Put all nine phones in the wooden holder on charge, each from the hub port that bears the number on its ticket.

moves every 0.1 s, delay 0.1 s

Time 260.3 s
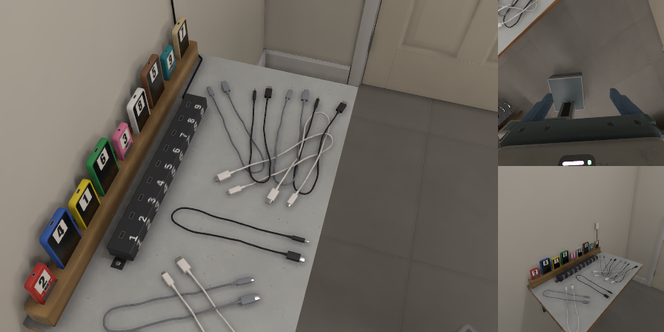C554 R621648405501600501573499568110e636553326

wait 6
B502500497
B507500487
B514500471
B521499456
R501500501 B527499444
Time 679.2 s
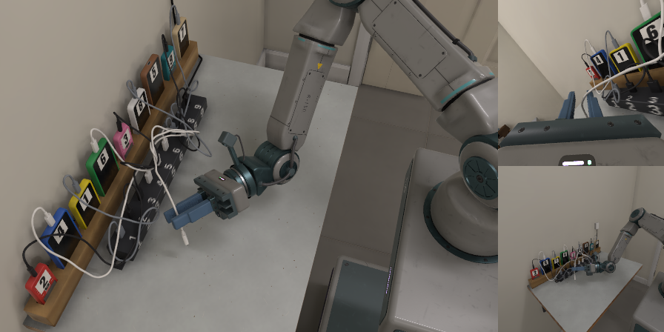C554 R465692361418496443449550570021e545625438

hold
hold
hold
hold
hold
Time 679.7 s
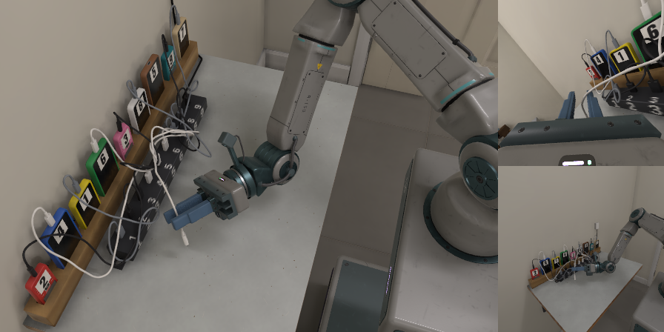C554 R465692361418496443449550570021e545625438

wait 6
R501500499
R501500498
R502500497
R502500496
R503501496
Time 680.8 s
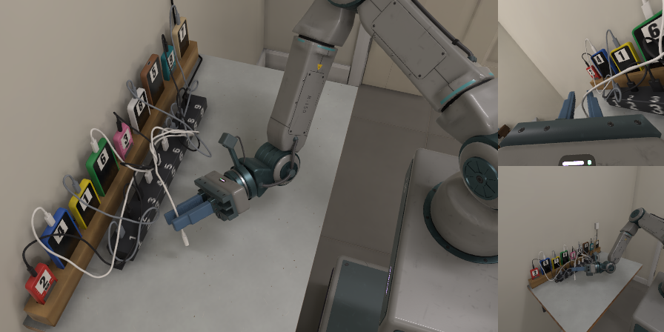C554 R466692361418496443449550570021e545625438

R503501496
R503500496
R503500496
R503500496
R503500496e494496495
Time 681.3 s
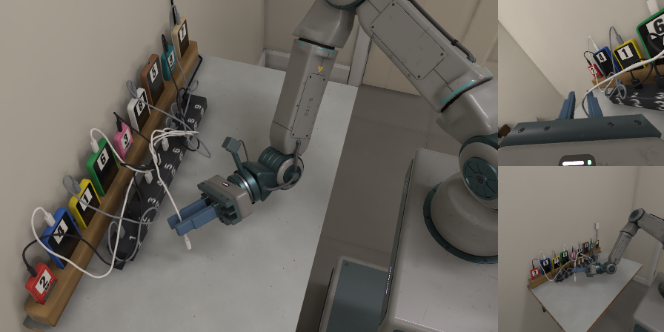C554 R467692359418496443449550570021e544626438

R503500495e490492491
R503500495e489491489
R502500496e490492491
R502499497e492494493
hold
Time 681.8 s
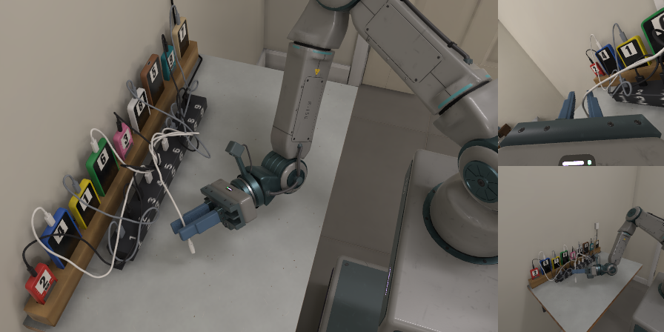C554 R469692356418496443449550570021e540622434

R501501498e496498496
hold
hold
hold
hold
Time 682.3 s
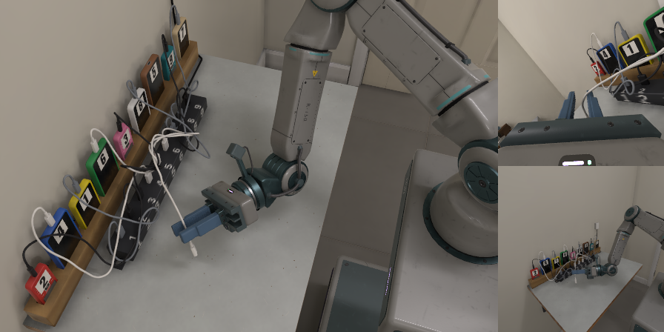C554 R469692355418496443449550570021e538621432

hold
hold
R501500499e497498497
R501500497e493496494
R501500496e491495491
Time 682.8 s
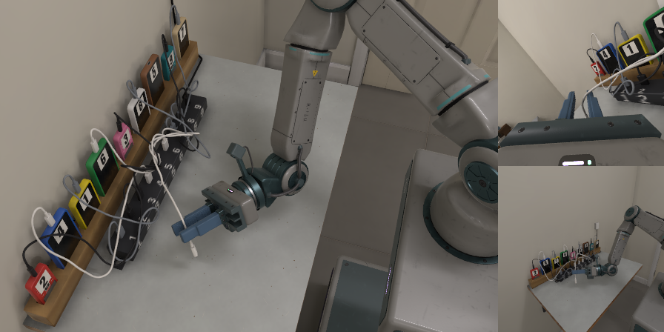C554 R469692355418496443449550570021e538621431

R502500496e491494490
R503500495e491495490
R503500495e491495490
R502501496e491496490
R502501496e491496490
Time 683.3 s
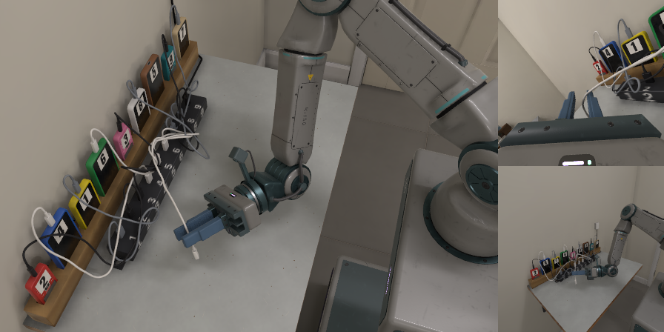C554 R470693353418496443449550570021e533618426

R503500495e491496490
R503500495e492496490
R502500495e492496490
R502500495
R502500496e494498493
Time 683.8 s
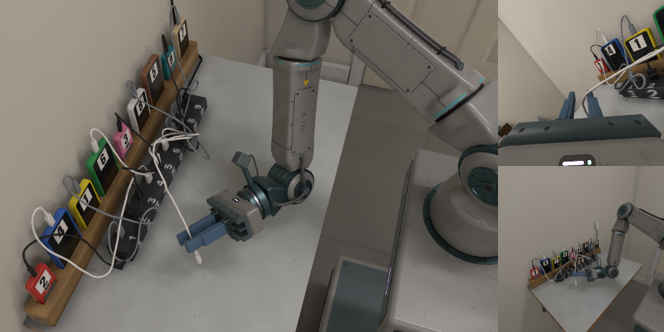C554 R472693351418496443449550570022e528616421

R502500498
R501500498e496498495
hold
hold
hold
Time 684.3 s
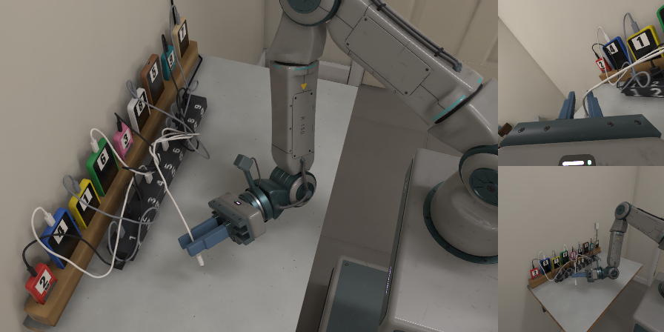C554 R472693350418496443449550570021e526615418

hold
hold
hold
R501500499501500500500e496497493
R501500499503500501500e489492483
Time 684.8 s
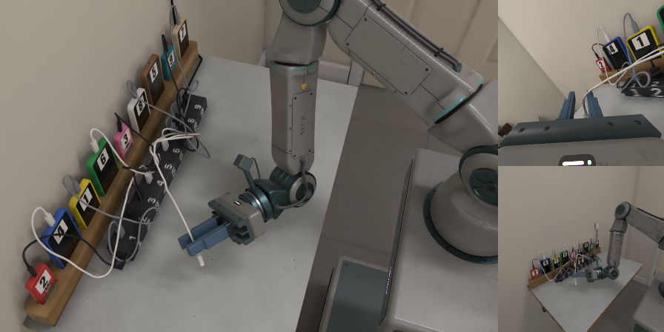C554 R472693350418496443449550570021e526615418

R501501497504500503500e482489470
R502501496506500504500e476487456
R502500496507500504500e475486449
R502498496508501504500e478488449
R502498496506501504500e484493457
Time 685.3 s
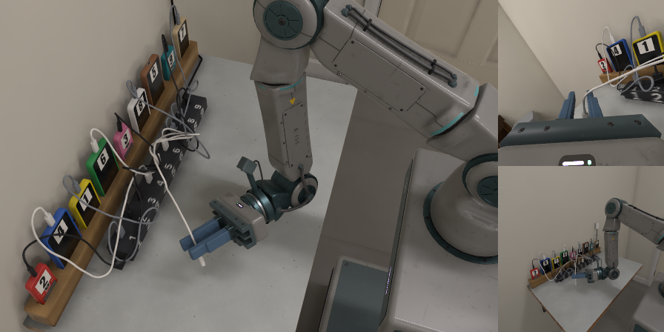C554 R473693348419497442446540574022e516609400

R502498495504500503500e490497471
R502499495e494499483
R503500496
R503501495e497502491
R502500496
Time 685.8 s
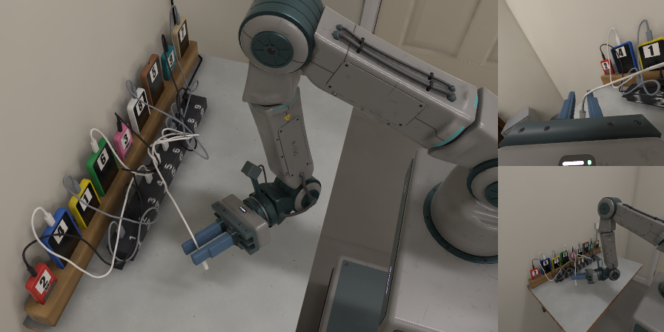C554 R474693346418498442445534576022e511607386

R502499496
Re498500495
R501500499
hold
hold
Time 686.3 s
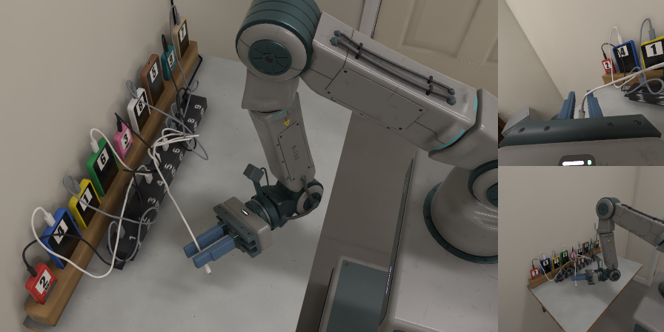C554 R475693344418498442445534576022e510607383

hold
hold
hold
R500500499500501500500
R500500499499503499500
R500501499498504499500
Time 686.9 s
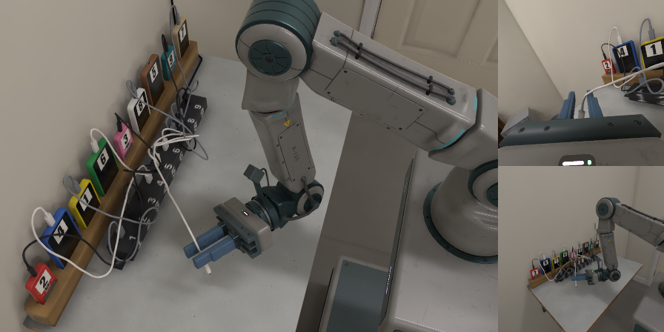C554 R475693344418498443446534577022e510607383

R499501499498506498500e498502495
R499500498498507498500
R500500498498508498500
R501501499498507497500
R501501498498505497500
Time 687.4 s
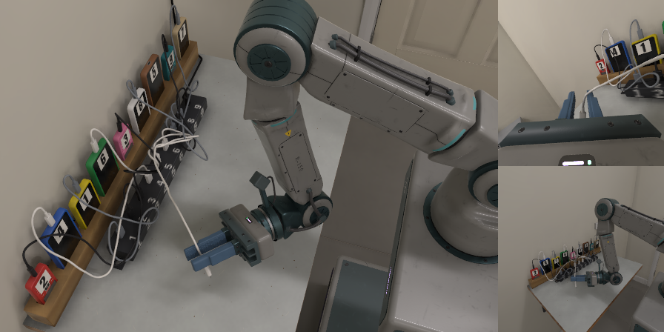C554 R475693344411499454457539581022e509608382

R502500496498503498500
R502500496498502499500
R502501496498501499500
R503501495498501498500
R503501495498501498500
